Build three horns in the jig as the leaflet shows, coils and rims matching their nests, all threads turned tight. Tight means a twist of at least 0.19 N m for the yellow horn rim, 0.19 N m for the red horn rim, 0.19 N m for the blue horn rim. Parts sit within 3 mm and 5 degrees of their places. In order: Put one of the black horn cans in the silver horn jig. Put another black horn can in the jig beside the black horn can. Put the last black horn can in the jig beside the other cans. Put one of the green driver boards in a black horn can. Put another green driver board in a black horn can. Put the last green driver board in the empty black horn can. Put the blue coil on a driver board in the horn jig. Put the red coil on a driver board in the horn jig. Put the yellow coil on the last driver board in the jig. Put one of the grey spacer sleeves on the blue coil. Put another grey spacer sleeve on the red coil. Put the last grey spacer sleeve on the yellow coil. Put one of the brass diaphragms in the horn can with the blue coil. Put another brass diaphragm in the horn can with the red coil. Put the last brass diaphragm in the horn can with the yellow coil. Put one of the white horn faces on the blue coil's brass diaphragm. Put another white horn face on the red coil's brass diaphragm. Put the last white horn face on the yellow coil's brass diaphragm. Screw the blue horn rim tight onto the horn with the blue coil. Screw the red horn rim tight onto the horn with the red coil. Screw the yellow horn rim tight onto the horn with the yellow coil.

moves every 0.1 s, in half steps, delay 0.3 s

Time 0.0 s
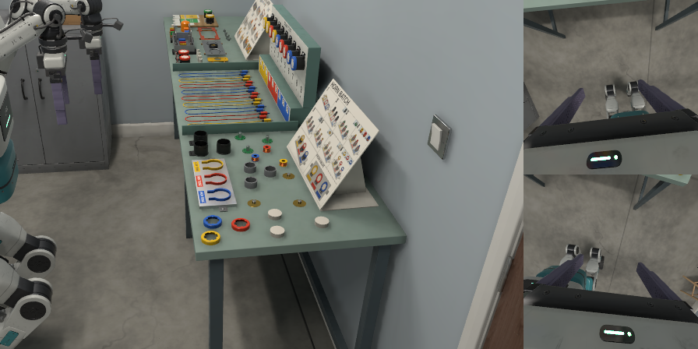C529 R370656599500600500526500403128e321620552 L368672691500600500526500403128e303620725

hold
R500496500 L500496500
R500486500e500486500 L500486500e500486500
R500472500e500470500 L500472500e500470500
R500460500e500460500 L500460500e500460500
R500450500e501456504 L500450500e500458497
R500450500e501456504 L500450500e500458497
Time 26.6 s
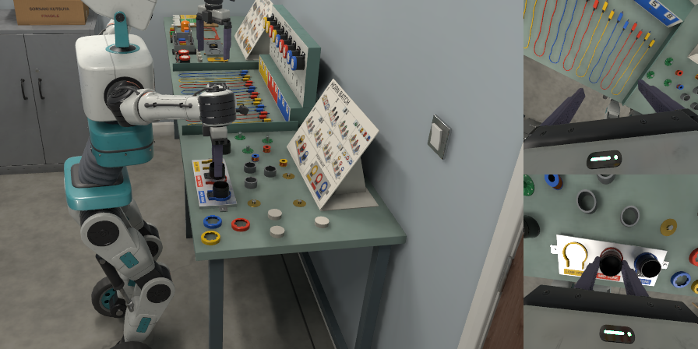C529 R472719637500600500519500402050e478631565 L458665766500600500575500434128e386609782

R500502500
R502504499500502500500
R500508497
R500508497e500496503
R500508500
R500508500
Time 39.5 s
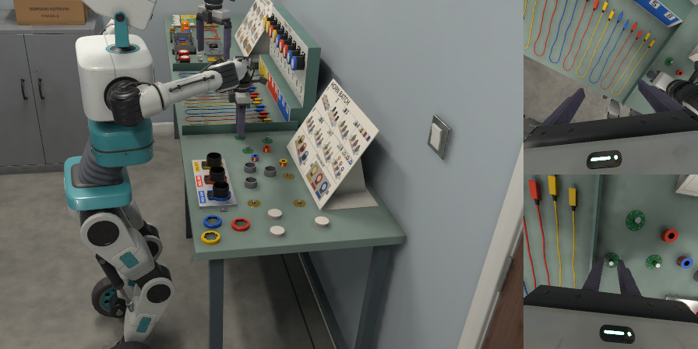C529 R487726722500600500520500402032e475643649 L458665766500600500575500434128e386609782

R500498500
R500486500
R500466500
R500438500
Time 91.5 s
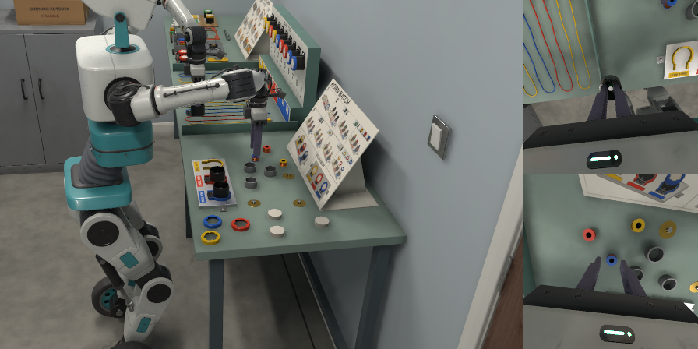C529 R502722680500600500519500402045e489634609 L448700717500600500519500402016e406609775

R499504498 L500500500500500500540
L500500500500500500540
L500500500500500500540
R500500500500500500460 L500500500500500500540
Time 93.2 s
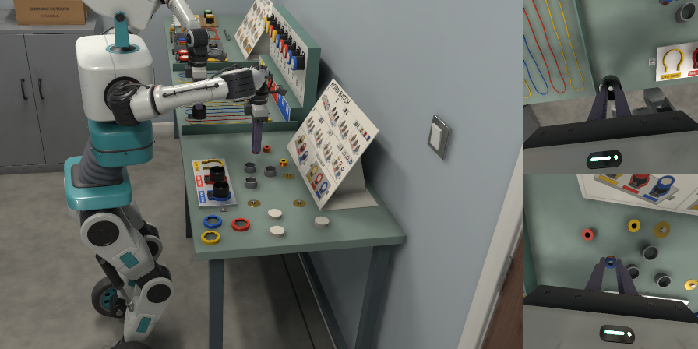C529 R503716677500600500519500402026e488632606 L451700708500600500520500402016e412606769

R534472399e483496418 L526500425499500498540e544498439
R535472401e478498421 L524500426499500498540e541502439
R533472402e477500427 L524500426500500500540e537504437
R535472403e475502434 L526498425498500501540e534504436
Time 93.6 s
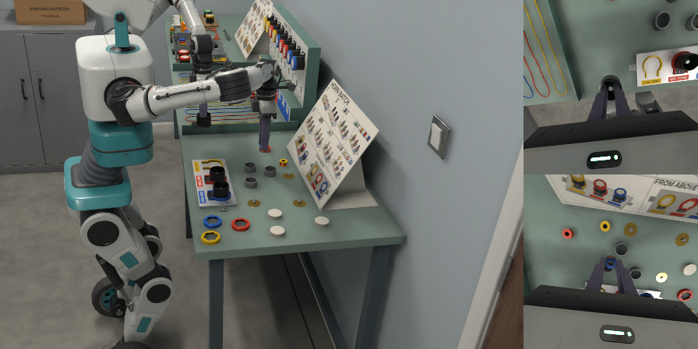C529 R510706659500600501519501402026e486627590 L456700692500600500520500402016e423604755

R532474410e475504441 L526500425497500500540
R526480425e479502456 L524502426499498498540
R521484439 L524510432499498498540
R518488454 L519532443499500498540
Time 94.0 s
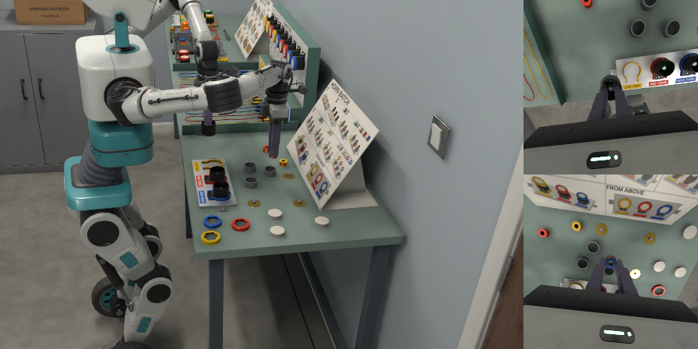C529 R517700637500600501519501402026e480627573 L462700675499600500520500402016e432604740

R513490468 L516552458499500498540
R508494481 L510560480500500500540
R503496490 L502556493500500500540
R500498497 L500546500499500498540
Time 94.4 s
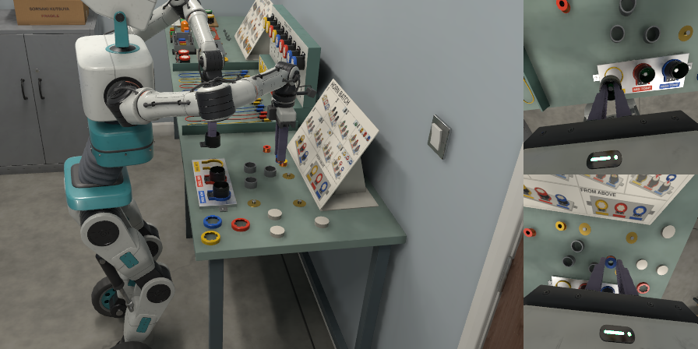C529 R521697625500600501519501402026e476628565 L466705661500600500521500402016e438608727

L498534501499500498540
L501520502499500498540
L500510500500500500540
L500504500500500500540
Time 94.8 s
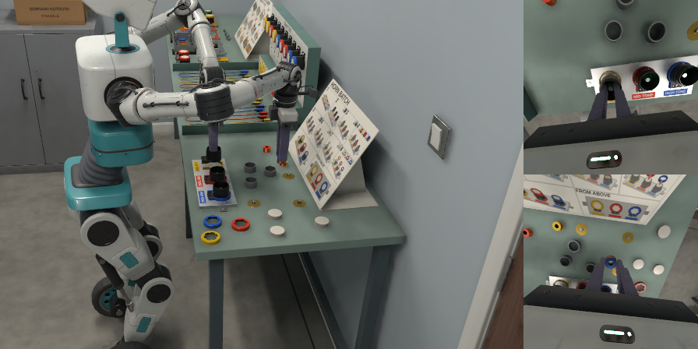C529 R522696623500600500519500402026e476628564 L467716660500600500521500402016e442614722

L500502500500500500540
L500500500500500500540
L500500500500500500540
L500500500500500500540
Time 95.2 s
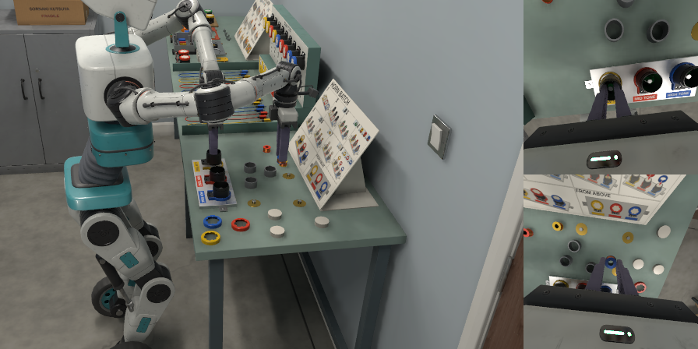C529 R522696623500600500519500402026e476628564 L467718660500600500521500402016e443615722

L500500500500500500540
L500500500500500500540
L500500500500500500540
L500500500500500500540
L500500500500500500540
L500500500500500500540
L500500500500500500540
L500500500500500500540
L500500500500500500540
L500500500500500500540
L500500500500500500540
L500500500500500500540
L500498500500500500540
L500498500500500500540
L500500500500500500540
L500500500500500500540
L500500500500500500540
L500500500500500500540
L500500500500500500540
L500500500500500500540
L500500500500500500540
L500500500500500500540
L498500501500500500540
L498500501500500500540
L500500500500500500540
L502500499500500500540
L500500500500500500540
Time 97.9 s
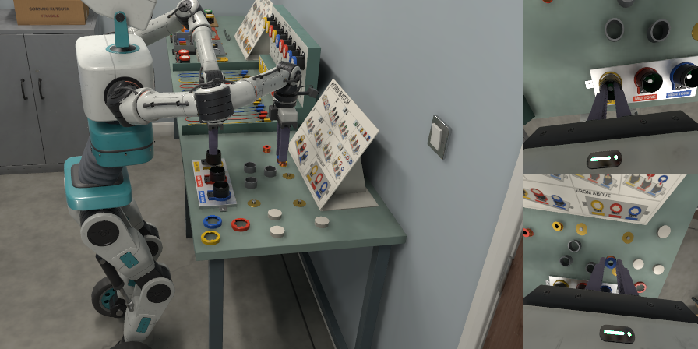C529 R522696623500600500519500402026e476628564 L467718660500600500521500402016e443616722

L500500500500500500540
L500500500500500500540
L500500500500502500540
L500500500500502500540e496494495
L500500500500500500540e496494495
L500500500500498500540
L500500500500500500540
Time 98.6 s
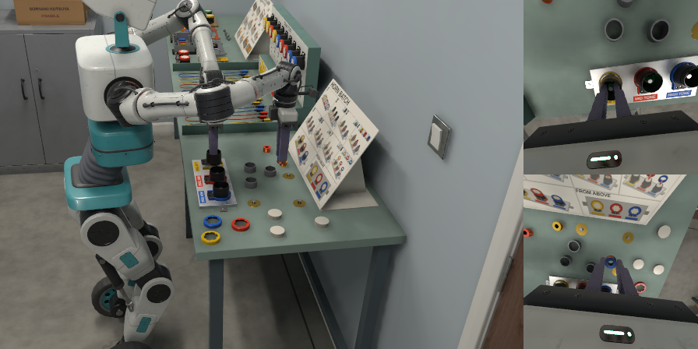C529 R522696623500600500519500402026e476628564 L467718660500600500520500402016e443616722

L500500500500500500540
L500498500500500500540
L500498500500500500540
L500500500500500500540
L500500500500500500540
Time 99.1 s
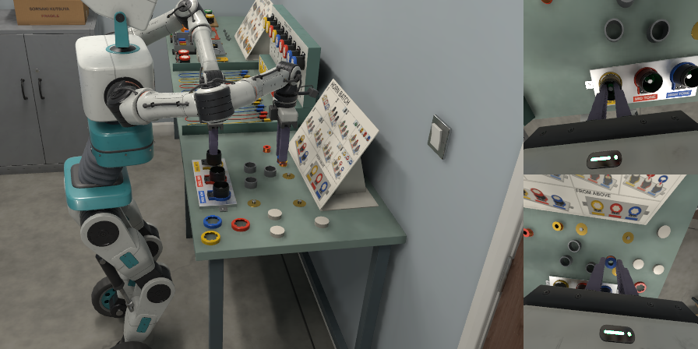C529 R522696623500600500519500402026e476628564 L467718660500600500521500402016e443615722

L500500500500500500540
L500502500500500500540
L500506500500502500540
L500508500500502500540
L500508500500500500540
L500508500500500500540
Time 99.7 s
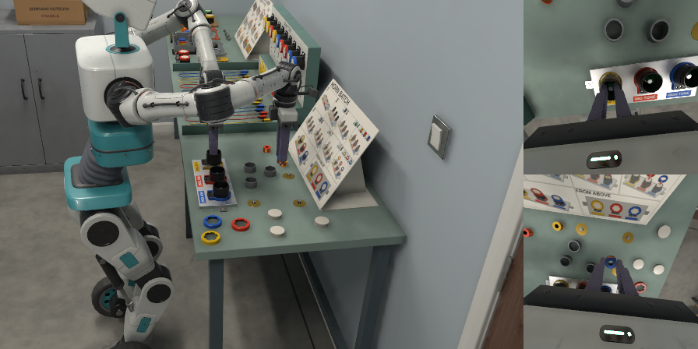C529 R522696623500600500519500402026e476628564 L467718660500600500521500402016e443615722

L500510500500500500540
L500510500500500500540
L500508500500500500540
L500506500500500500540
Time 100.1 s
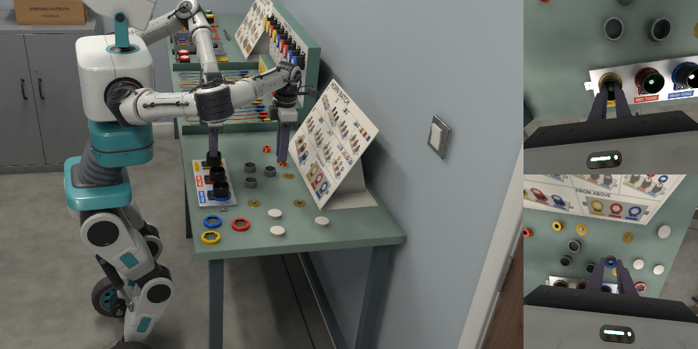C529 R522696623500600500519500402026e476628564 L467720660500600500520500402016e443616721

L500502500500500500540
L500500500500500500540
L500500500500500500540
L500500500500500500540
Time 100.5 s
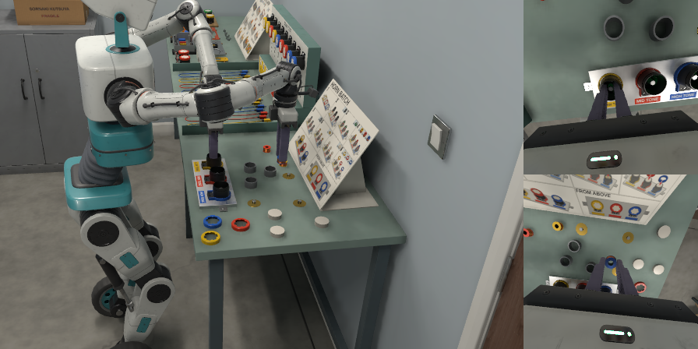C529 R522696623500600500519500402026e476628564 L467722660500600500520500402016e444617721

L500500500500500500540
L500500500500500500540
L500500500500500500540
L500500500500500500540
L500500500500500500540
L500500500500500500540
L500500500500500500540
L500500500500500500540
L500500500500500500540
L500500500500500500540
L500500500500500500540
L500500500500500500540
L500500500500500500496
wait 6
L503500500
hold
hold
hold
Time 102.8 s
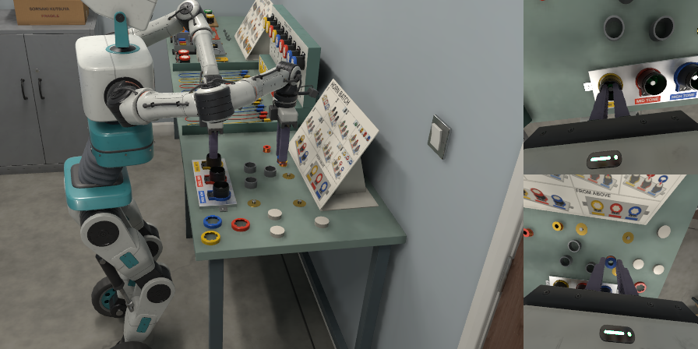C529 R522696623500600500519500402026e476628564 L467722660500600500520500402012e444617721

hold
R486504498 L500490500
R468510494 L500480500
R443518488 L500476500
R421524485e469512453 L500474500
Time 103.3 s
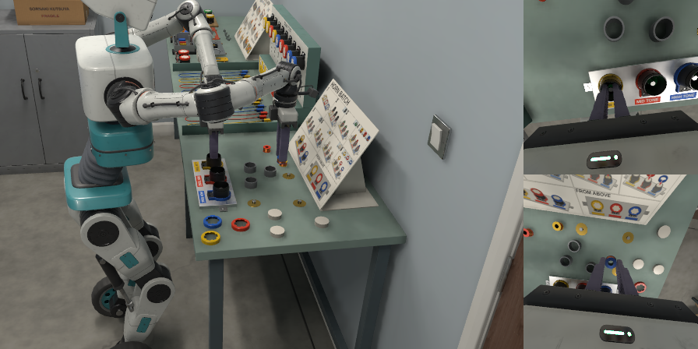C529 R522696623500600500519500402026e476628564 L467722660500600500520500402012e444617721

R405528481e463514448 L500464503
R398530482e462520451 L497452510500500500540
R398532482e463524455 L488446534500500500540
R404530483e465524461 L479448561500500500540
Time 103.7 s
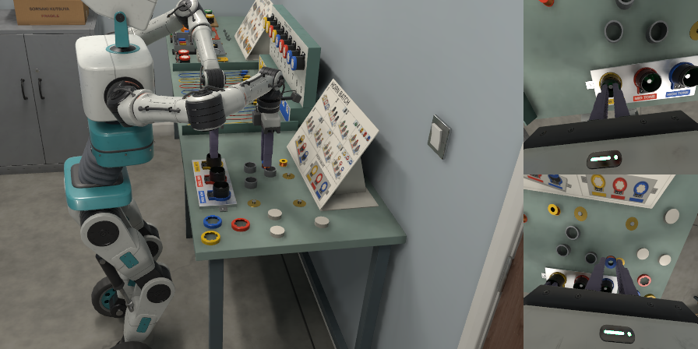C529 R508700620501600500519500402026e471630556 L467716660500600500520500402012e443615722

R419524486 L472464582500500500540
R433522488 L466480594501500502525
R453520491 L465488599e451482588
R467516493 L468490600e445486587
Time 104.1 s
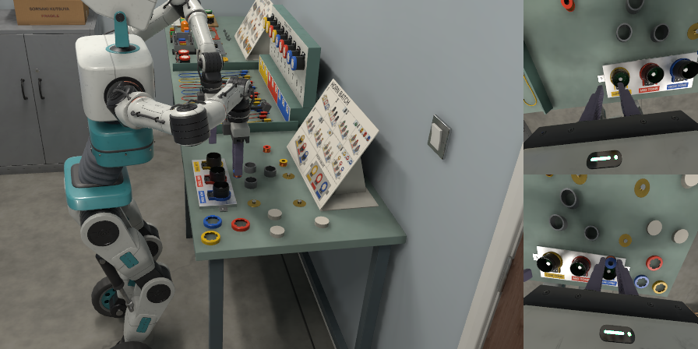C529 R487707616501600501519500402026e463635546 L464705669501600500520499402046e437608731

R482512496 L468490597e443492584
R492510499 L469490591e442498576
L472492576501500502500e447502563
L479494561e455506549
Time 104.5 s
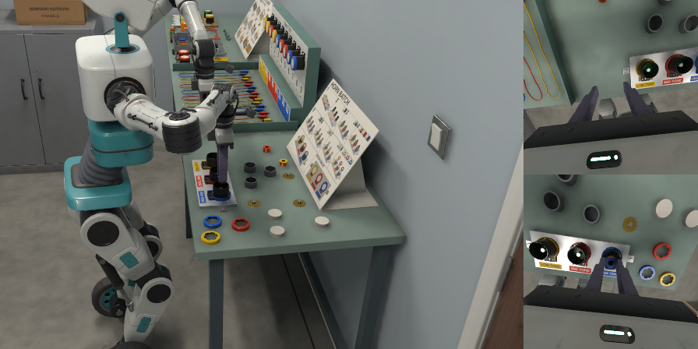C529 R477711615500600500519500402026e459639542 L457702691500600500520499402060e427604750

L485494546e464504535
L488496534
L494498522
L497498512
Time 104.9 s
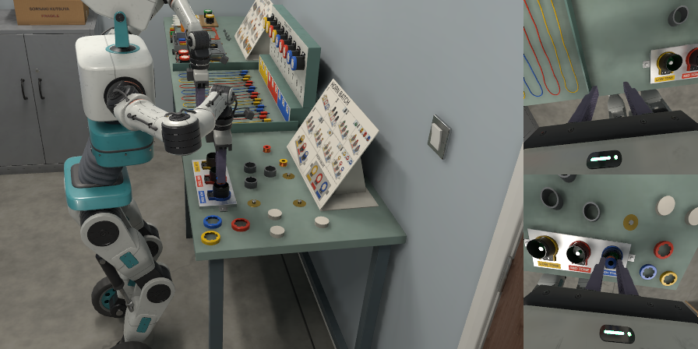C529 R476712615500600500519500402026e458639542 L451700706500600499520499402060e415605765

hold
L498500501
hold
hold
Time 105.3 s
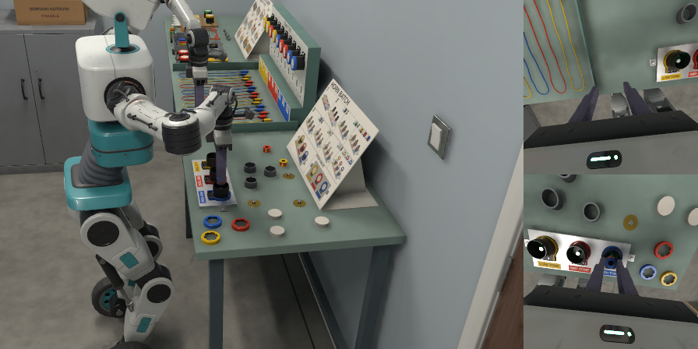C529 R477712615500600500519500402026e458639542 L450700711500600500520500402060e411606769

hold
R500504497
R500508497
R500510497
R500510500
R500510500
R500510500
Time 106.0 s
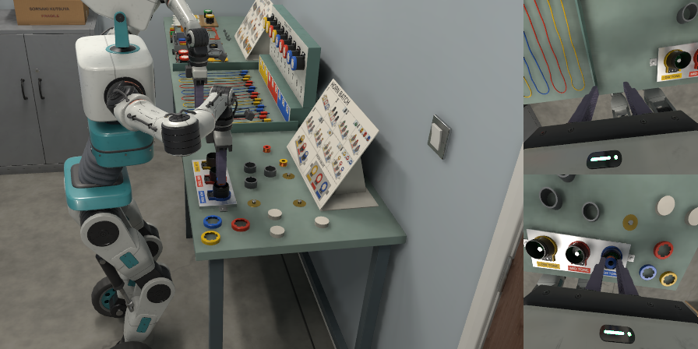C529 R477713614500600500519500402026e458640541 L450700711500600500520500402060e411606769

R500510500
R500510500
hold
hold
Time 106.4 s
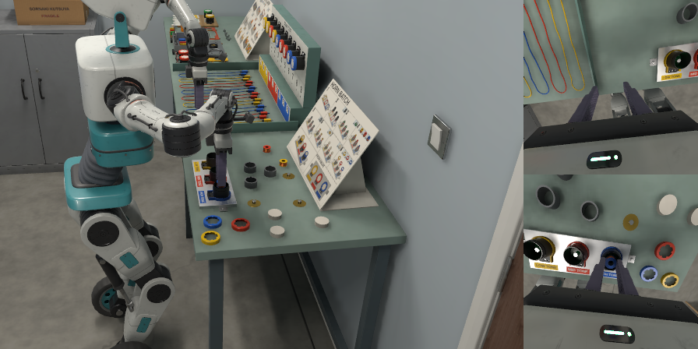C529 R477715614500600500519500402026e458640541 L450700711500600500520500402060e411606769

hold
R500500500500500500510
R500500500500500500509
hold
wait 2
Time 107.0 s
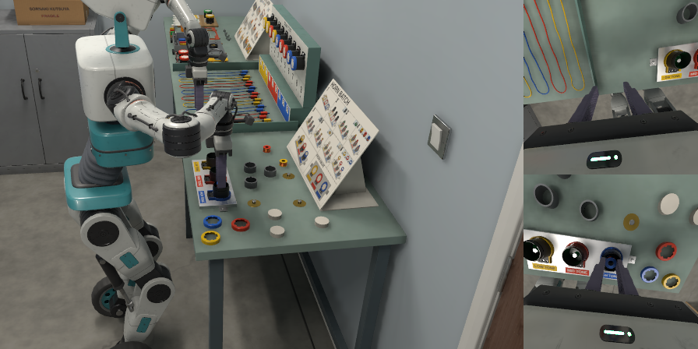C529 R477716614500600500519500402026e459641541 L450700711500600500520500402060e411606769

hold
R502494503 L499500506
R504482509 L495500516
R513478530500500500510 L488500534
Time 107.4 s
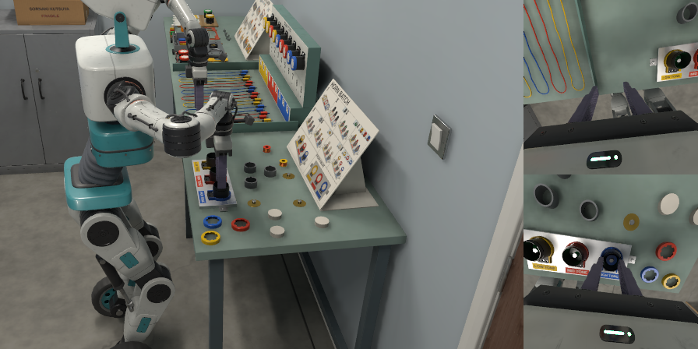C529 R477716614500600500519500402035e459641541 L450700711500600500520500402060e411606769

R525484559e555456559 L482500552
R536492583 L479502559
R541498597 L481502555e451516535
R542502599 L485500544e458512527
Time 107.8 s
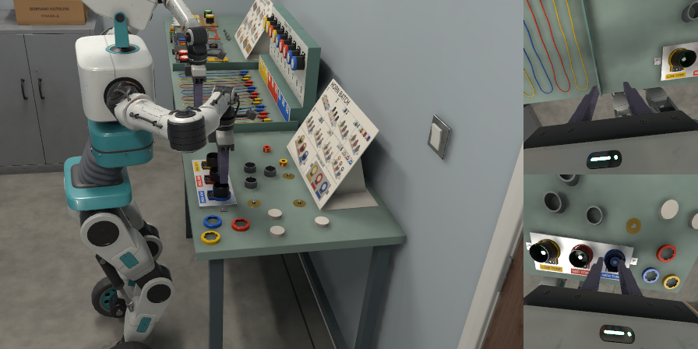C529 R479713619500600500519500402035e461638544 L448700716500600500520500402060e408607772

R543502600 L490498533e469510519
R543500600 L493500523
R543500600 L495500514
R543500600 L498500507
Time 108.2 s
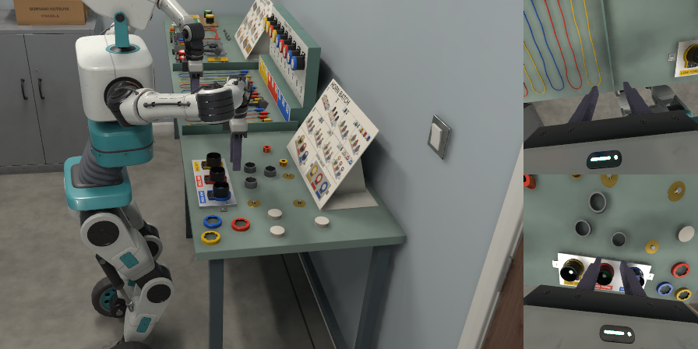C529 R488712639500600499519500402045e477629564 L445700727500600500520500402060e397611780

R543502600
R545502599e516504601
R545500599
R544500597
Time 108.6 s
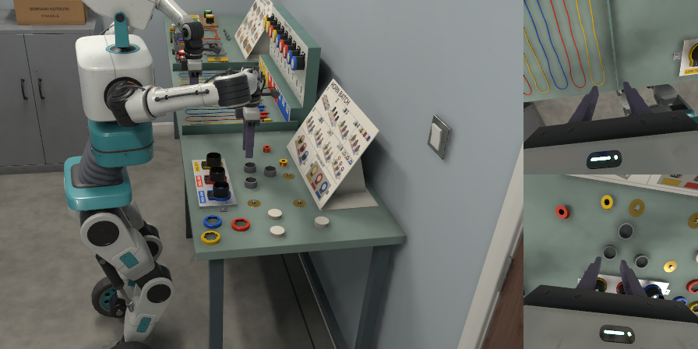C529 R497712661499600500519500402045e485628586 L444700729500600500520500402060e394612782

R543502593
R537508582
R531516567
R525522546
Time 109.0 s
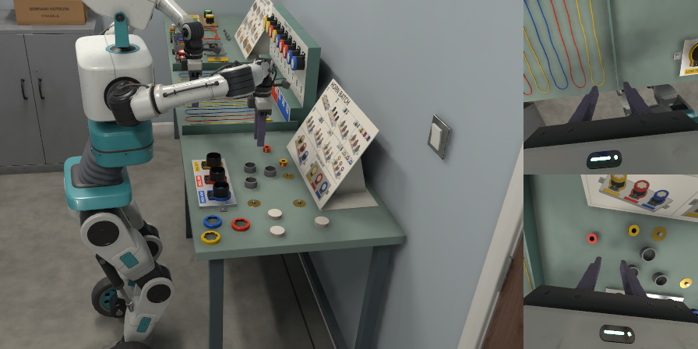C529 R506713683499600500519500402045e488631609 L444700729500600500520500402060e394612782

R517528525
R508526511
R505518504
R503508500
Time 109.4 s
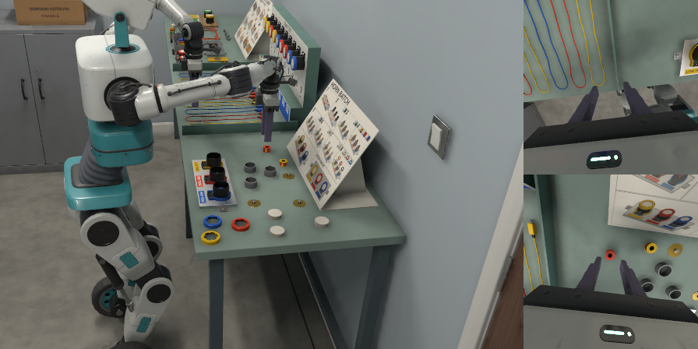C529 R512716696499600500519500402045e486637626 L444700729500600500520500402060e394612782

hold
hold
hold
hold
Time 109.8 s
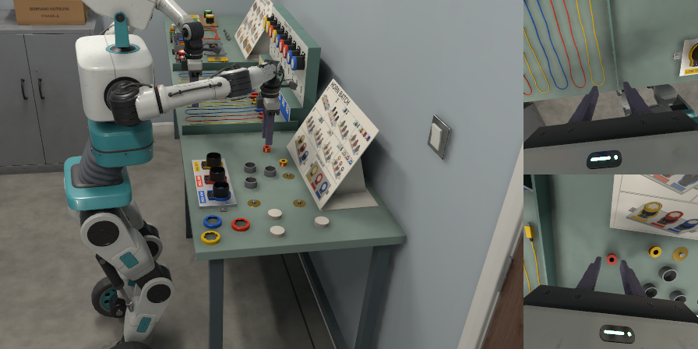C529 R512720697500600500519500402045e486640628 L444700729500600500520500402060e394612782

hold
R502510499e500500503
R502522499e499502506
R500526500e501510504
R499524498
R500516500
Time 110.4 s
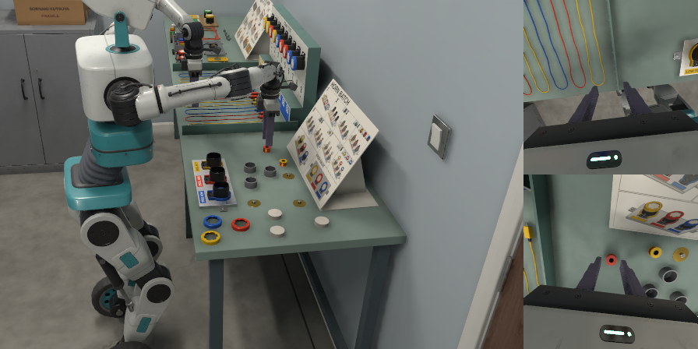C529 R513721697500600500519500402045e486640628 L444700729500600500520500402060e394612782

R500510500
hold
R500502500
R500500500500500500460
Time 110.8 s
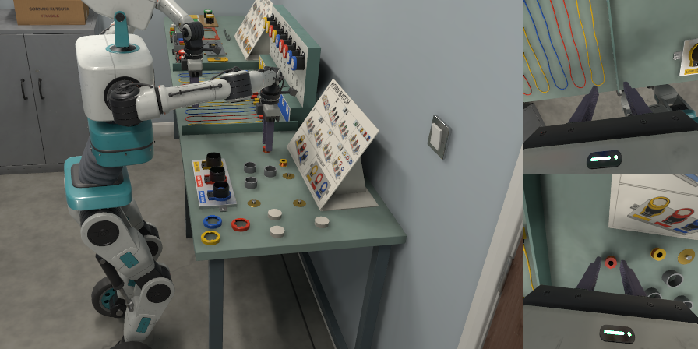C529 R513726697500600500519500402045e486642628 L444700729500600500520500402060e394612782

R500500500500500500460
R500500500500500500460
hold
R500500500500500500469
hold
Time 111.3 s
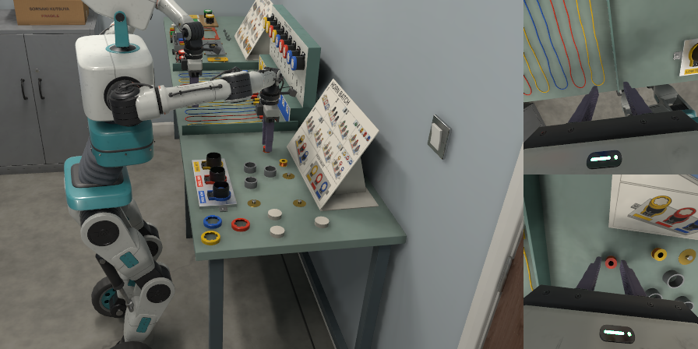C529 R513726697500600500519500402042e486642629 L444700729500600500520500402060e394612782

R500498500
R500486500
R499468498
R493442490
R485426476
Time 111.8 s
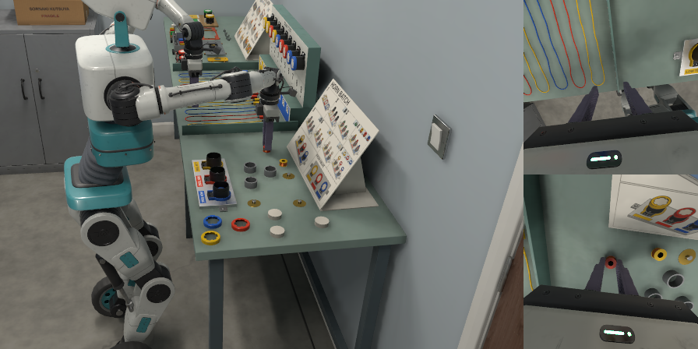C529 R513726697500600500519500402026e486642629 L444700729500600500520500402060e394612782

R467440450e506450438
R450466425e506452415
R442486411
R438496409
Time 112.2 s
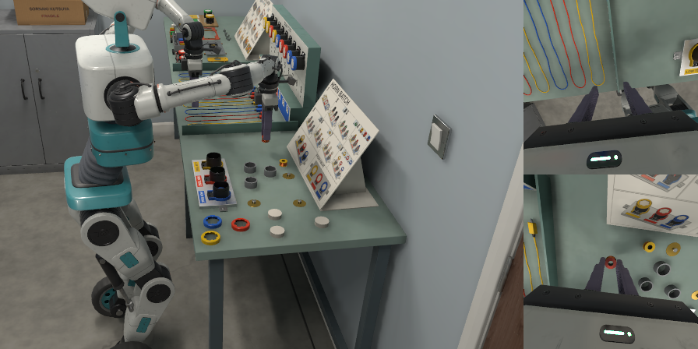C529 R510713694501600501519500402026e487636624 L444700729500600500520500402060e394612782

R438502409
R437502407
R437502407e483488412
R440502408e477488414
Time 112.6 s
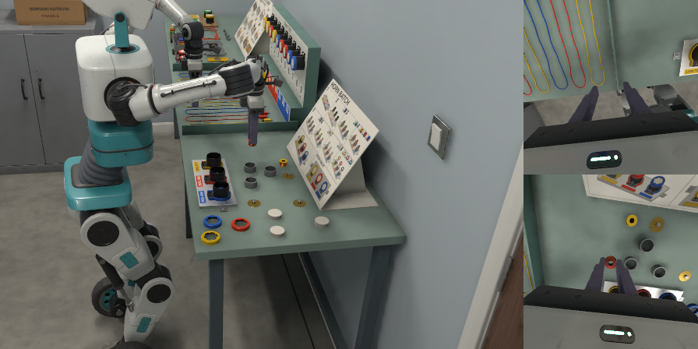C529 R498710675501600501519501402026e487628604 L444700729500600500520500402060e394612782

R441502412
R443502415
R452502426
R460502440
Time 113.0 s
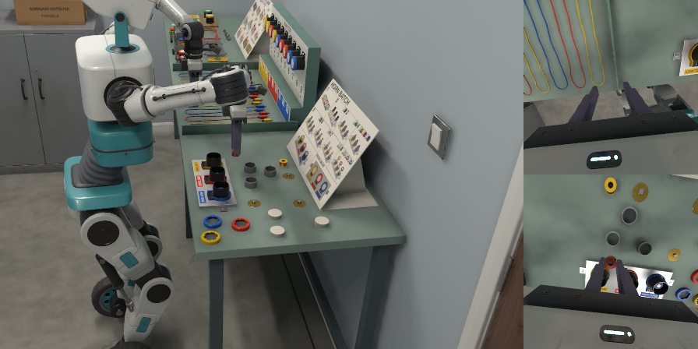C529 R484710655501600501519501402026e484625584 L444700729500600500520500402060e394612782

R470504457
R480508470
R488508481
R496506491
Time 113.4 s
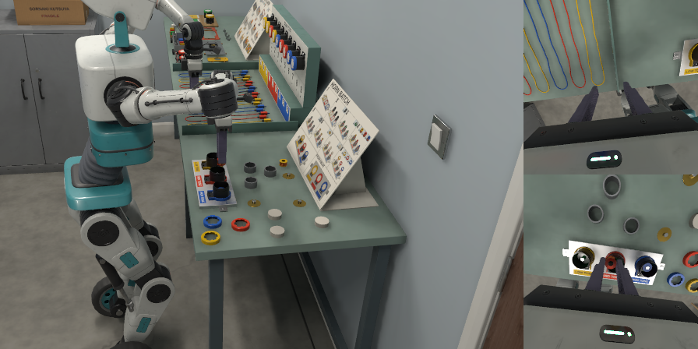C529 R474710640500600501519501402026e478627568 L444700729500600500520500402060e394612782

R499504496
R500502500
hold
hold
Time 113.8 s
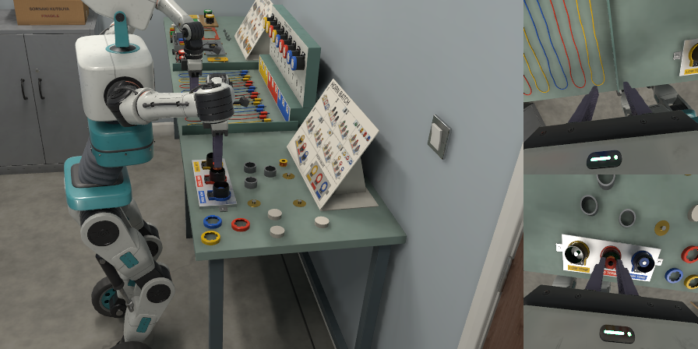C529 R472712637500600500519500402026e476628563 L444700729500600500520500402060e394612782

R500500500
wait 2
R500502500
R502506499
R500508497
R500510497
R500510500
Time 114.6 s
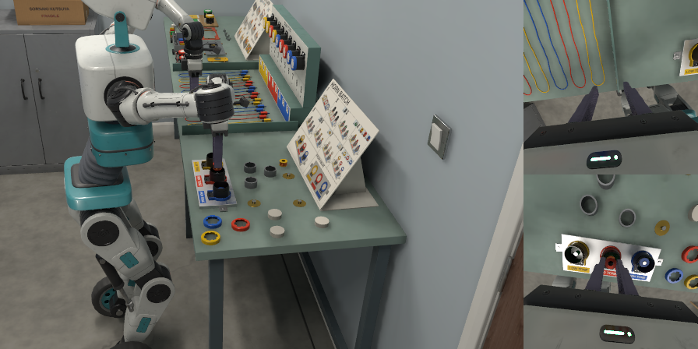C529 R472712637500600500519500402026e476628563 L444700729500600500520500402060e394612782

R500510500
R500510500
R500510500
R500506500e500494503
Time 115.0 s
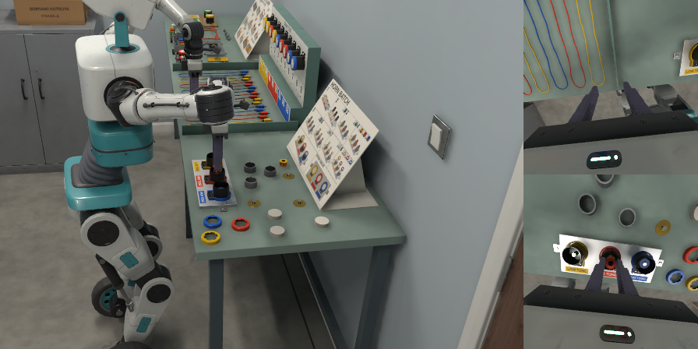C529 R472714636500600500519500402026e476630563 L444700729500600500520500402060e394612782

hold
R500500500
hold
hold
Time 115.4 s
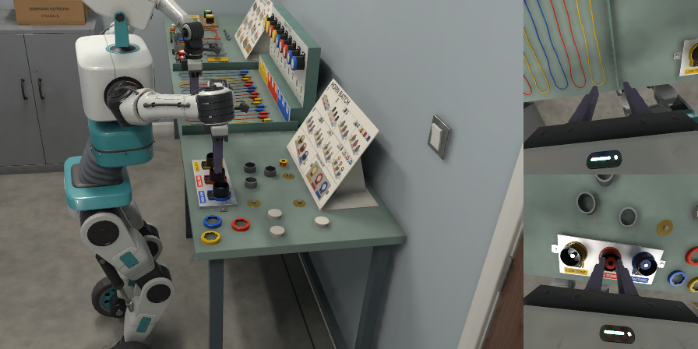C529 R472716636500600500519500402026e476630564 L444700729500600500520500402060e394612782

hold
R500500500500500500510
R500500500500500500509
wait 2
R502494503
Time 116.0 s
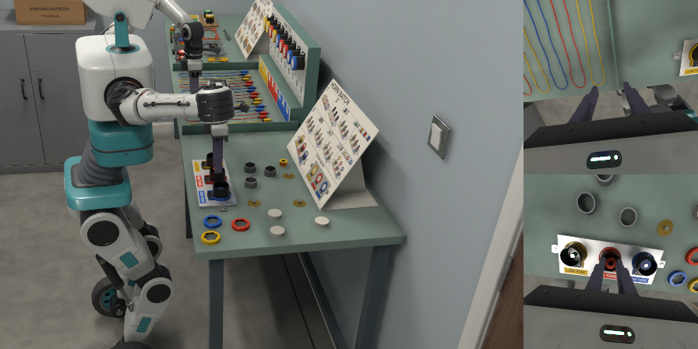C529 R472716636500600500519500402030e476629564 L444700729500600500520500402060e394612782

R508484507
R528480517500500500510
R554484534
R573492550
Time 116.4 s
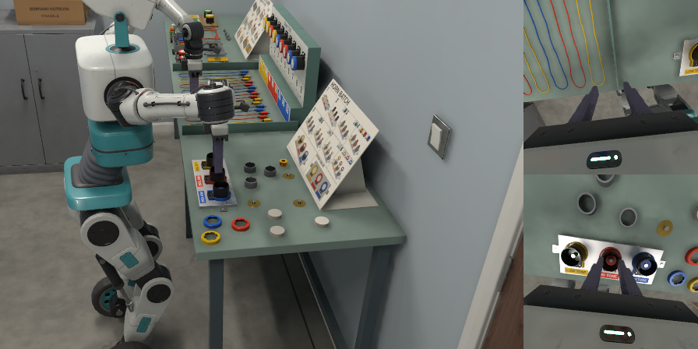C529 R473715637500600500519500402035e476629564 L444700729500600500520500402060e394612782

R584498557
R589500558e527498565
R590502559e525500569
R590502559e523506570
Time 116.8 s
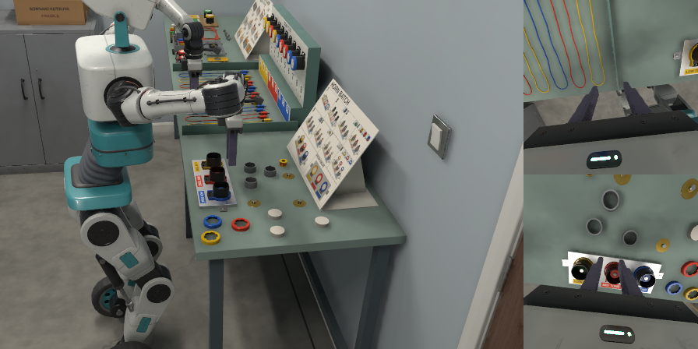C529 R485712645499600500519500402045e480628570 L444700729500600500520500402060e394612782

R590500559
R589502558
R585504556
R575508549
